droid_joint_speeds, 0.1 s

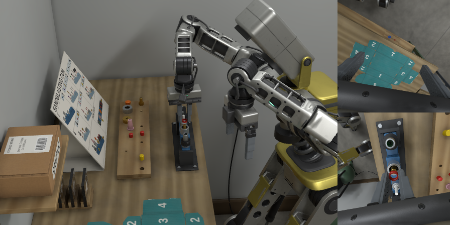R joints 119 52 -103 124 -70 88 -10, 344 -180 150, 0 0 -100, 99 -17 0, 19. L joints 147 52 -107 96 128 -115 47, 350 270 355, 0 0 -100, 0 100 0, 110. Torso joints 375. Camera 891 1368 1244, -25 -80 -55, -95 32 -3

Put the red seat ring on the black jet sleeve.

[-0.09, 0.01, -0.03, 0.00, -0.07, -0.07, -0.02, 0.87, 0.00, 0.00, 0.00, 0.00, 0.00, 0.00, 0.00, 0.00, 0.000]
